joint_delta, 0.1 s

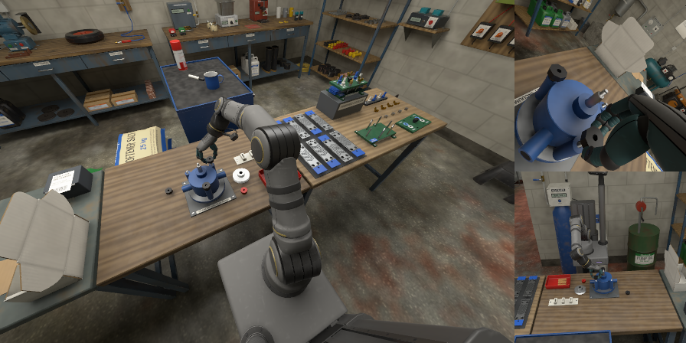R joints 13 36 16 75 29 73 -101, 526 84 147, 1 0 -100, -2 100 0, 23, tips 12 20 104, 20 56 105, 5 55 105. Torso joints 513. Base. Camera 8 125 660, 56 -28 -78, -45 -89 0

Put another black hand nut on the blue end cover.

R501520500479501521504486t501515496i499493498m500493497 B500500500
